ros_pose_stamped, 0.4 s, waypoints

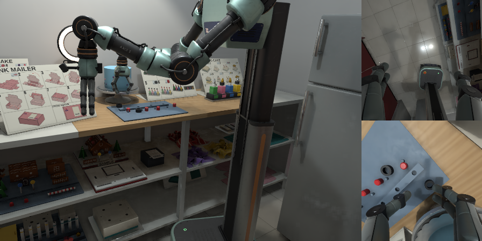R 484 -472 111, 0 1 -100, 94 -34 0, 42, tips 0 -30 145, 12 29 147, -12 29 147. L 590 196 220, 0 0 -100, 0 -100 0, 126, tips 0 75 145, 12 -74 147, -12 -74 147. Base. Camera 490 1079 466, -22 -92 -32, -98 21 6
right_pose: {position: {x: 0.4836, y: -0.4716, z: 0.1107}, orientation: {x: -0.818, y: -0.574, z: -0.003, w: 0.004}}
right_gripper: {position: 0.0424}
right_thumb: {thumb_x: 0.0000, thumb_y: -0.0301, thumb_z: 0.1451}
right_index: {index_x: 0.0115, index_y: 0.0293, index_z: 0.1466}
right_middle: {middle_x: -0.0115, middle_y: 0.0295, middle_z: 0.1468}
left_pose: {position: {x: 0.5895, y: 0.1955, z: 0.2199}, orientation: {x: -1.000, y: 0.000, z: 0.000, w: 0.001}}
left_gripper: {position: 0.1261}
left_thumb: {thumb_x: 0.0000, thumb_y: 0.0751, thumb_z: 0.1455}
left_index: {index_x: 0.0115, index_y: -0.0741, index_z: 0.1465}
left_middle: {middle_x: -0.0115, middle_y: -0.0741, middle_z: 0.1465}
base: {forward: 0.0000, left: 0.0000, turn_left: 0.000}

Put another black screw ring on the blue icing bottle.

right_pose: {position: {x: 0.5005, y: -0.4934, z: 0.0554}, orientation: {x: -0.641, y: -0.768, z: -0.008, w: -0.006}}
right_gripper: {position: 0.0430}
right_thumb: {thumb_x: 0.0000, thumb_y: -0.0299, thumb_z: 0.1451}
right_index: {index_x: 0.0115, index_y: 0.0299, index_z: 0.1466}
right_middle: {middle_x: -0.0115, middle_y: 0.0299, middle_z: 0.1468}
left_pose: {position: {x: 0.5893, y: 0.1953, z: 0.2200}, orientation: {x: -1.000, y: 0.000, z: 0.001, w: 0.001}}
base: {forward: 0.0000, left: 0.0000, turn_left: 0.001}
